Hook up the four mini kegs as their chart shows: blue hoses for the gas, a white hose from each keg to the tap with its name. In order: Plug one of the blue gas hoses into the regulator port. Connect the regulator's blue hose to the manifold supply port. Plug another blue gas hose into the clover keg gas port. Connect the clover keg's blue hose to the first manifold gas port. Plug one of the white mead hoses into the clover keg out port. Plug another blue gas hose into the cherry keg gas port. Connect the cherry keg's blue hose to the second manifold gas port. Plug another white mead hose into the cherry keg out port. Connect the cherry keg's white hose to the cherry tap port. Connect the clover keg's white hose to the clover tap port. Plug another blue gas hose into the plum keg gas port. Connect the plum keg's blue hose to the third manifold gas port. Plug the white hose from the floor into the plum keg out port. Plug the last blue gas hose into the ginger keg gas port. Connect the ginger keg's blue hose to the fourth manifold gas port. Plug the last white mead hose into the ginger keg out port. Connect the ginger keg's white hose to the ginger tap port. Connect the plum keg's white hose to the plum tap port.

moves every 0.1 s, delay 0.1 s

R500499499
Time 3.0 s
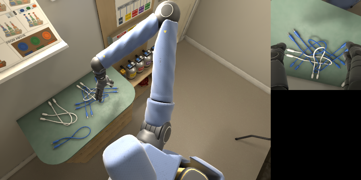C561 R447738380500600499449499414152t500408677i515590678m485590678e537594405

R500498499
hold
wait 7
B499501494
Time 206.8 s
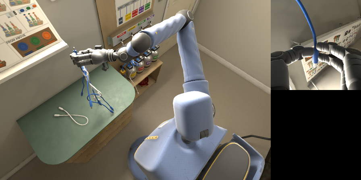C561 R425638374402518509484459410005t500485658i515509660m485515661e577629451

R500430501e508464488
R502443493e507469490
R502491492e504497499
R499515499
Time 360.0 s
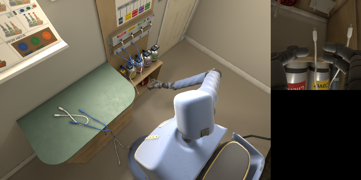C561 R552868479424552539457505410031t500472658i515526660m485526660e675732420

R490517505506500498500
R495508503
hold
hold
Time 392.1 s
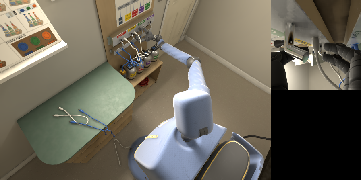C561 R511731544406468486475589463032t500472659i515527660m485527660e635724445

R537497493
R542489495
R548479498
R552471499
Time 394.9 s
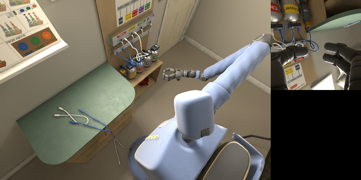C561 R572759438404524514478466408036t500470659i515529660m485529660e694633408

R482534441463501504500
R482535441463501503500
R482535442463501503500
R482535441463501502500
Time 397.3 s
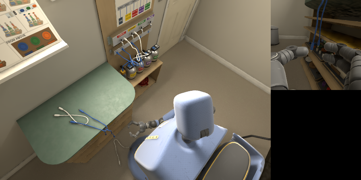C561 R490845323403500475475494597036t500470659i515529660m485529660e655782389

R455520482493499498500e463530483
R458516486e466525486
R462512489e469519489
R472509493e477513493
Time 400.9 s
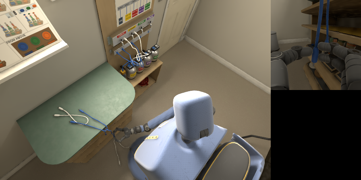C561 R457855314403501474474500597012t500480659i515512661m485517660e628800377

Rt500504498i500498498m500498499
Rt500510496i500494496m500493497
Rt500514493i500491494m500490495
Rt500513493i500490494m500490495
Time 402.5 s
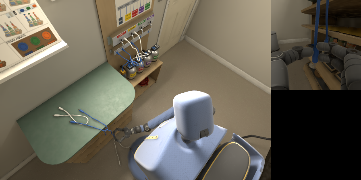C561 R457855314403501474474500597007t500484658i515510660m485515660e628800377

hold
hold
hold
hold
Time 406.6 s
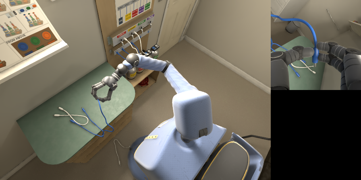C561 R441698348437531429440422519006t500484657i515510661m485515660e574731448

R497451511519500508500
R498452512518500508500
R500452513517500508500
R503453514514500508500
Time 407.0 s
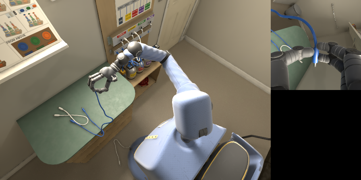C561 R440681353433539437450414500006t500484657i515510661m485515660e569713453

R508453516510500508500
R512454518505501508500
R515455520502501509500
R517456521500501509500
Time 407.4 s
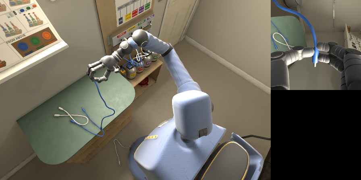C561 R444659361427538444462409487006t500484657i515510661m485515660e573697457

R517457522499501509500
R518457521499500509500
R517457521499500509500
R517457520499500509500
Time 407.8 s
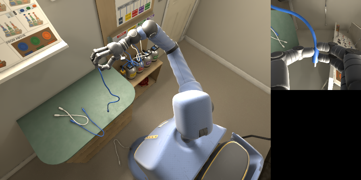C561 R451641371422528444474404488006t500484657i515510661m485515660e582694459

R515461517499501509500
R513468514499500507500
R509478509499500505500
R505486505
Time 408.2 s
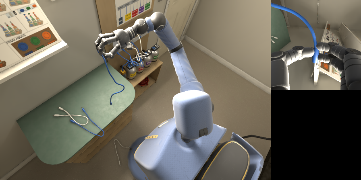C561 R457627379419519444484402490006t500484657i515510661m485515660e588693459

R502494501
hold
hold
R500499498500500501500
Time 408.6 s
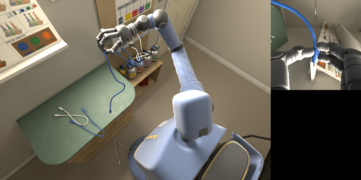C561 R458625380419518444485402490006t500484657i515510661m485515660e588693459

hold
hold
hold
R499499498
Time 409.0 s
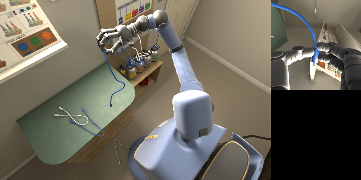C561 R458625380419517444486401490006t500484657i515510661m485515660e589694459

R499499497
R498499497
hold
hold
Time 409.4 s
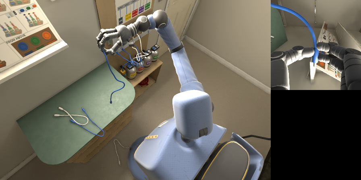C561 R457625380419517444486401490006t500484657i515510661m485515660e588694459

hold
hold
hold
hold
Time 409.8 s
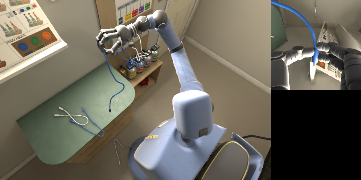C561 R457625380419517444486401490006t500484657i515510661m485515660e588694459

hold
hold
hold
hold
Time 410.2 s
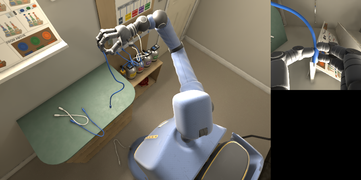C561 R457625380419517444486401490006t500484657i515510661m485515660e588694459

hold
hold
hold
hold
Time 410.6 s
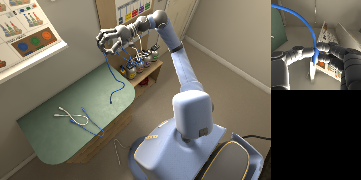C561 R457625380419517444486401490006t500484657i515510661m485515660e588694459

hold
hold
hold
hold
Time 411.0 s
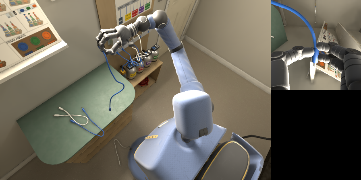C561 R457625380419517444486401490006t500484657i515510661m485515660e588694459

hold
hold
hold
hold
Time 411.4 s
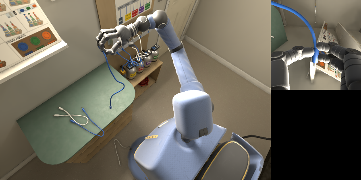C561 R457625380419517444486401490006t500484657i515510661m485515660e588694459

hold
hold
hold
hold
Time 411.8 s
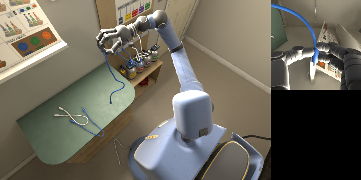C561 R457625380419517444486401490006t500484657i515510661m485515660e588694459

hold
hold
hold
hold
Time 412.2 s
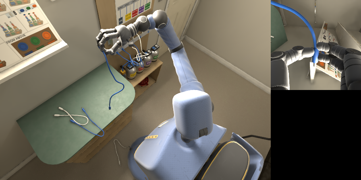C561 R457625380419517444486401490006t500484657i515510661m485515660e588694459

hold
hold
hold
hold
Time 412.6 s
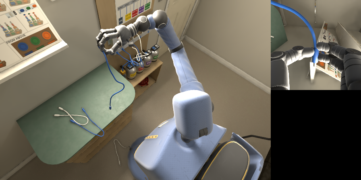C561 R457625380419517444486401490006t500484657i515510661m485515660e588694459

hold
hold
hold
hold
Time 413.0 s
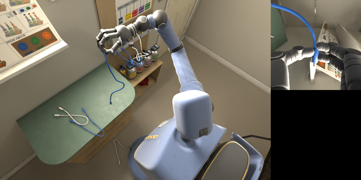C561 R457625380419517444486401490006t500484657i515510661m485515660e588694459

hold
hold
hold
hold
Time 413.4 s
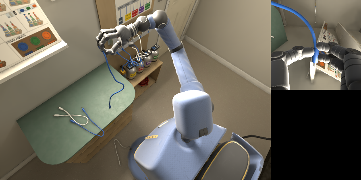C561 R457625380419517444486401490006t500484657i515510661m485515660e588694459

hold
hold
hold
hold
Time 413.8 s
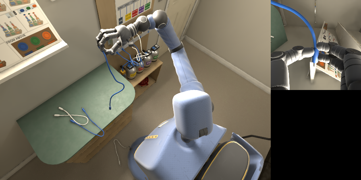C561 R457625380419517444486401490006t500484657i515510661m485515660e588694459

hold
B500499500
B500493500
B500482500
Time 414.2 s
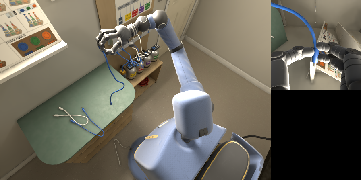C561 R457625380419517444486401490006t500484657i515510661m485515660e588694459

B501471500
B501464500
B500463500
B500466500
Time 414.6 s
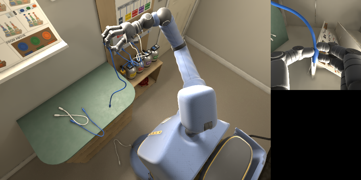C561 R465625388419517444486401490006t500484657i515510661m485515660e597694467

B501474500
B500486500
hold
hold
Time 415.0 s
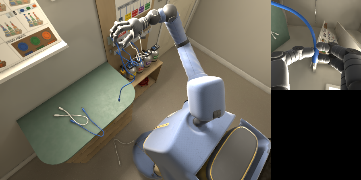C561 R473625395419517444486401490006t500484657i515510661m485515660e602694474

hold
R503499501
hold
hold
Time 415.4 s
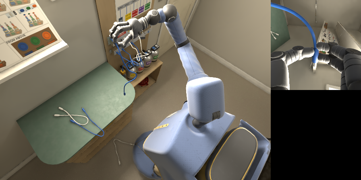C561 R473625395419517444486401490006t500484657i515510661m485515660e604694474

hold
hold
R500499498
hold
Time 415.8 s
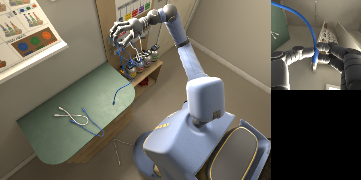C561 R473625395419517444486401490006t500484657i515510661m485515660e603694474

hold
hold
hold
hold
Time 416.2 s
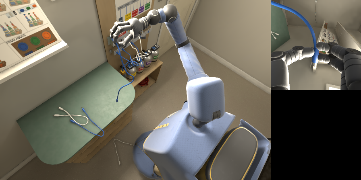C561 R473625395419517444486401490006t500484657i515510661m485515660e604694474

hold
R503498500
R506499503
R510500508
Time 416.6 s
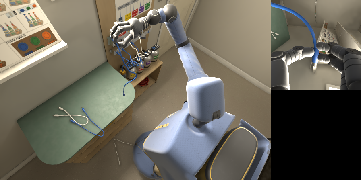C561 R474625395419517444486401490006t500484657i515510661m485515660e605694474

R514501512
R520504517499502499500
R525509520498503498500
R531515525497505497500
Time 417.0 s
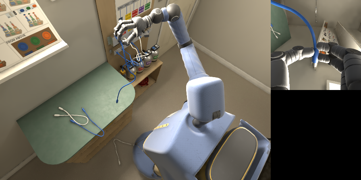C561 R479626401418517445486401491006t500484657i515510661m485515660e612696474

R535519529496505496500
R540520534496506496500
R544520537496506496500
R546519539496506496500
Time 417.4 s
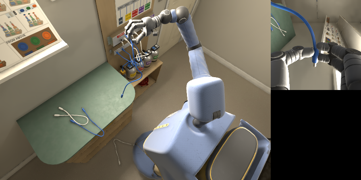C561 R493634414415518451481402497006t500484657i515510661m485515660e635701470

R545519539496505496500
R539516534496505497500
R533514529497504497500
R529512526497504497500
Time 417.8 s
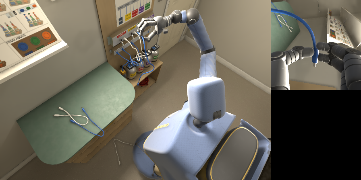C561 R512643432412520458476403505006t500484657i515510661m485515660e669703459

R527511524498503498500
R525510521498503498500e534501479
R524510520498503499500e527506481
R523510520497503499500e524507482
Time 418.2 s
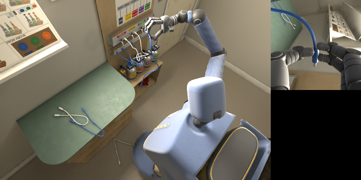C561 R522647442410521461474404509006t500484657i515510661m485515660e680702453

R523509520497503499500e521508483
R524509520498503498500e517510485
R525510521498503498500
R525510521498504498500
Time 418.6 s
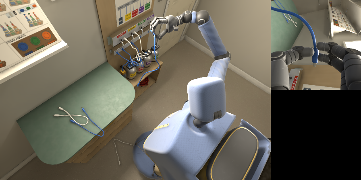C561 R534652453409521465473405514006t500484657i515510661m485515660e690707445

R528512524497504498500
R536516529496505498500
R542522533495506498500
R544528532494507497500
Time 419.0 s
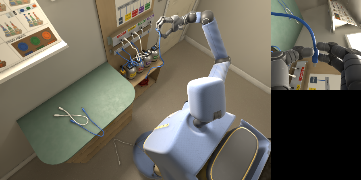C561 R545657463407521469472406520006t500484657i515510661m485515660e692714441

R542535529494507496500
R540543525493508495500
R537550522492509495500
R536556519492509495500
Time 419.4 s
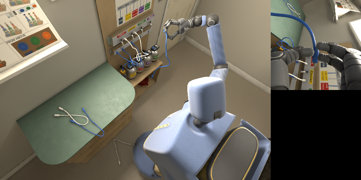C561 R564675478405522478471410533006t500484657i515510661m485515660e695732431

R535559516492509494500
R533559513491510494500
R531559511491510495500e509530465
R531560511491510496500
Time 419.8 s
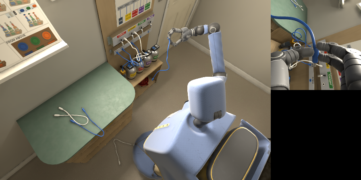C561 R577696485404526487471416546006t500484657i515510661m485515660e697743421

R529559513491510497500
R525559516492510497500
R521558520491511498500
R517555523490512500500
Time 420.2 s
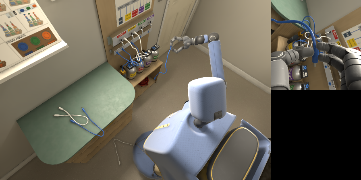C561 R588721492404528497476424560006t500484657i515510661m485515660e700755407

R512552527488513502500e500519477
R507548531486516505500e509508476
R503545535484517508500e513503476
R499542537483518511500e497515481
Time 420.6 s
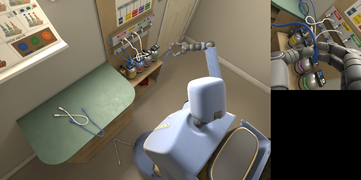C561 R594744504404526510490435576006t500484657i515510661m485515660e701762398

R492541540483518513500
R485540541483518515500
R479538539483516516500
R475534536484512515500
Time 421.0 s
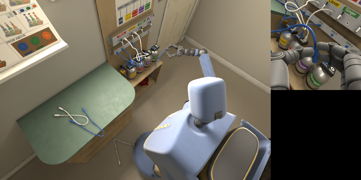C561 R590764524405512529522461589006t500485657i515510661m485515660e689776393

R471527532486508513500
R468520529489503510500
R466514524490498508500
R465508519492495506500
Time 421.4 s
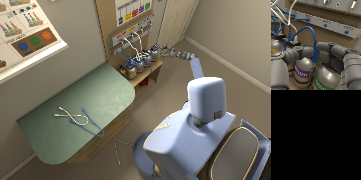C561 R578776537406503534533484593006t500485657i515510661m485515660e673783401

R463506513493494504500
R462504507494493503500
R462502503495493502500
R463501501496493501500
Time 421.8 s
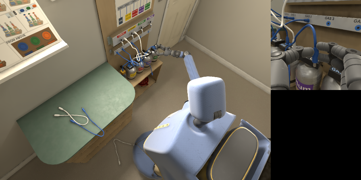C561 R564779542403500526526494596006t500485657i515510661m485515660e665781410

R466499500497493500500
R470499499498493499500
R475498498498494499500
R479498497499495499500
